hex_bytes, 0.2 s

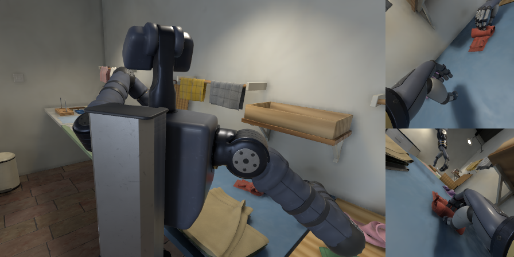R 366 529 886, -37 78 51, -59 -62 52, 21, tips 15 29 125, 21 66 125, 4 63 125, -13 63 122, -27 65 109. L 46 453 1030, 17 98 6, -92 18 -36, 40, tips 15 -19 124, 21 -74 126, 4 -74 125, -12 -75 122, -28 -77 109. Base. Camera 556, 1 27 96, 100 -5 0

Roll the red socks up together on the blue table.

8007F380E7F97F67F8E137FF8278018007DE8018007D78028007D98007FF7D9800800800800800800800949800800800800800800800800800800800800800800800800800800
